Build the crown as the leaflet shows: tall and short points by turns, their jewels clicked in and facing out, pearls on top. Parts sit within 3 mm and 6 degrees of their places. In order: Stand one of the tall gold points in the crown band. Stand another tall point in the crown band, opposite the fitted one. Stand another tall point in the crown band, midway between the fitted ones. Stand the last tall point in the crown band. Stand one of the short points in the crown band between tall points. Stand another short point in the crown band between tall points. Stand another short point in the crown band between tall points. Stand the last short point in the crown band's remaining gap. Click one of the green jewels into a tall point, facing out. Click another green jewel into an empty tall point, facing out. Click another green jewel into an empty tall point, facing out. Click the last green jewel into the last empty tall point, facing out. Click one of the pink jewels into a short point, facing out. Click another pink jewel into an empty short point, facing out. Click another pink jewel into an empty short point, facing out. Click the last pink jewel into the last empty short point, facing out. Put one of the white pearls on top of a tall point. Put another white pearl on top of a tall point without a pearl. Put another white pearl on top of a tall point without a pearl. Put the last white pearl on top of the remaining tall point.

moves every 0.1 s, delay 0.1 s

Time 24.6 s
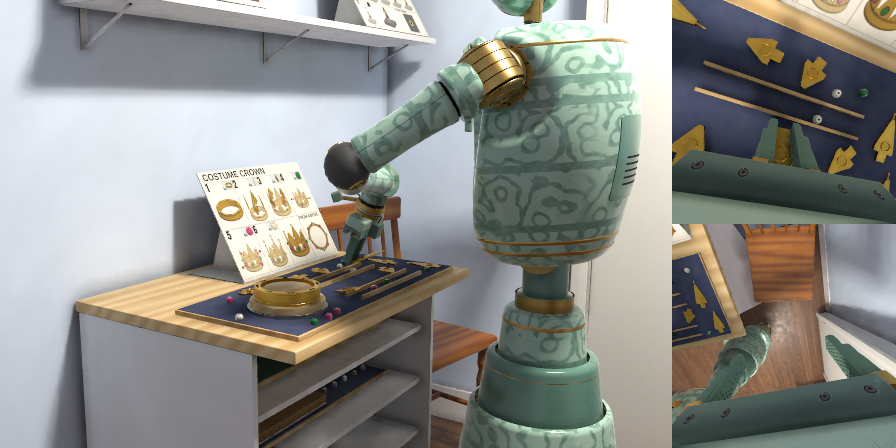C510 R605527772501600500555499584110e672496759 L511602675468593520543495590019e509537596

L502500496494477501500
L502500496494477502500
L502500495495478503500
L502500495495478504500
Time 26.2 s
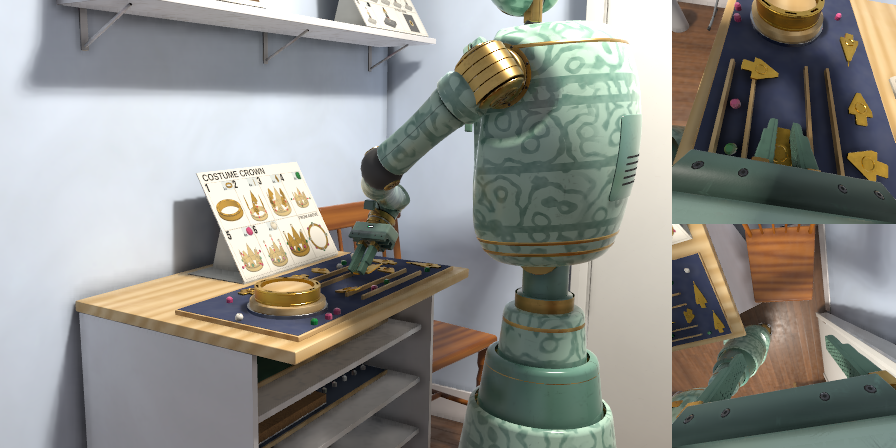C510 R605527772501600500555499584110e672496759 L514608668457573447424503565019e528541630

L501509500499498502500
hold
L500501499501500500510
hold
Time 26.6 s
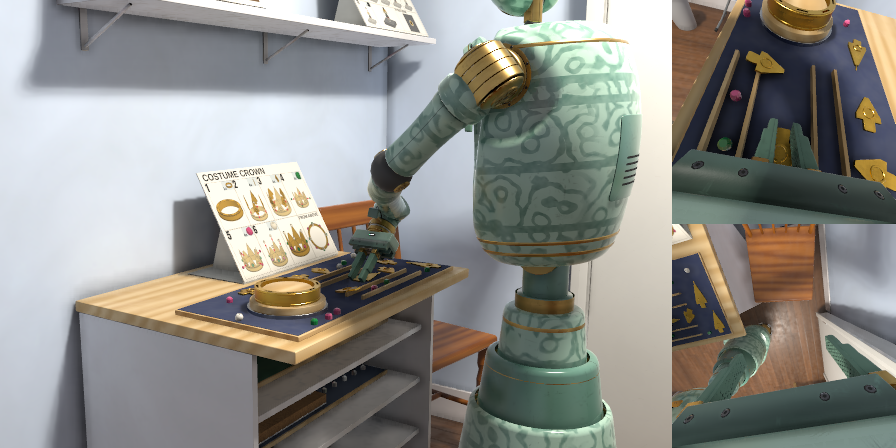C510 R605527772501600500555500584110e672496759 L515611667457570443421500561019e533543633

hold
hold
hold
L500496500
L501491501500500500527
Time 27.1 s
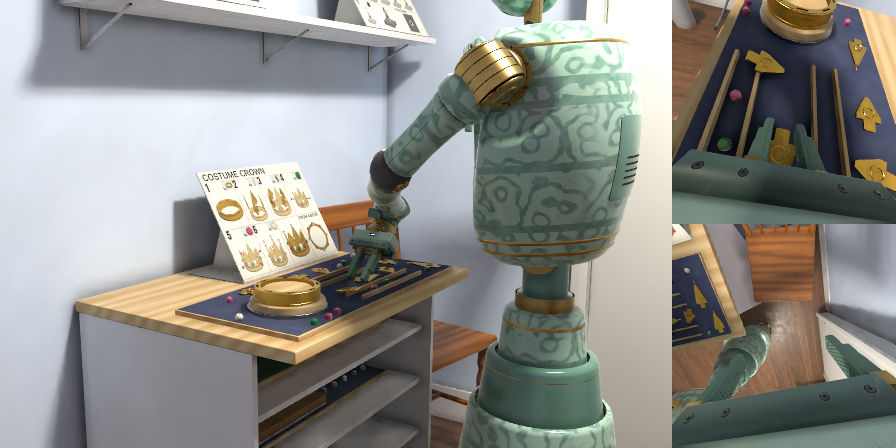C510 R605527772501600500555500584110e672496759 L515611667457570444421500561029e532543632

L503485504502500499500
L506482508504500497500
L508485510506500495500e488486501
L509490511506500495500e491487502
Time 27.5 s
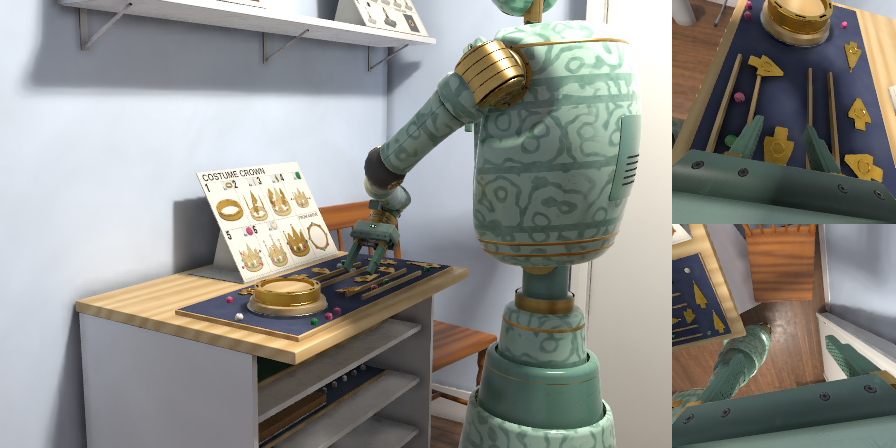C510 R605527772501600500555500584110e672496759 L516606669458573446421499561056e529540632

L508494509504500496500
L505496506503500497500
L502498503
hold
